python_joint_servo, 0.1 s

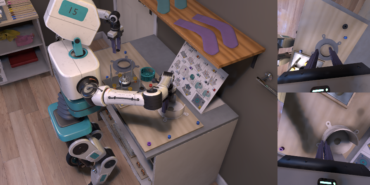R joints 111 49 -124 101 -80 70 119, 465 -269 866, 0 0 -100, 95 31 0, 4. L joints 123 63 -122 109 -77 84 -17, 426 330 946, 0 0 -100, 85 53 0, 45. Torso joints 334. Base. Camera -227 -1247 2142, 34 64 -69, 89 -46 0
right.servo_j([1.930, 0.848, -2.163, 1.769, -1.388, 1.220, 2.073])
right.gripper.move(0.004)
left.servo_j([2.142, 1.101, -2.126, 1.897, -1.349, 1.460, -0.303])
left.gripper.move(0.045)
torso.move(0.334)
base.move(0.000, 0.000, 0.000)

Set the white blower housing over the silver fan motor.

right.servo_j([1.963, 0.849, -2.141, 1.778, -1.363, 1.263, 2.046])
right.gripper.move(0.000)
left.servo_j([2.142, 1.102, -2.126, 1.898, -1.350, 1.460, -0.304])
